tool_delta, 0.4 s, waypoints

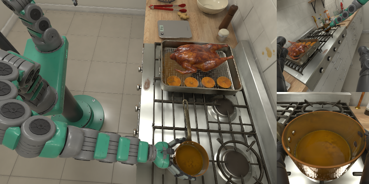R 207 683 92, 95 32 -6, -5 -6 -100, 122, tips 0 -71 147, 12 70 147, -12 67 147. L -232 455 794, 53 9 -84, -79 41 -45, 126, tips 0 75 145, 12 -74 147, -12 -74 147. Camera 771, 2 87 49, 100 -2 0

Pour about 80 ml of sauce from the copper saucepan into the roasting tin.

R497500500500500500485t500536505i500471505m500470503 L500500500500500500500
